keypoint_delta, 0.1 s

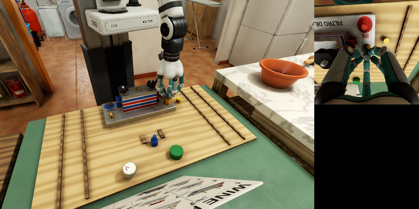R 57 384 555, 0 100 0, 83 0 -57, 22, tips 0 -19 146, 18 -6 147, 11 16 146, -11 15 146, -18 -6 147. Base. Camera 481, 2 63 78, 100 -3 0

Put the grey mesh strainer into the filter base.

R498470493496499504504500496t500498500i503499500m502503500r498503500l498499500 B500500500
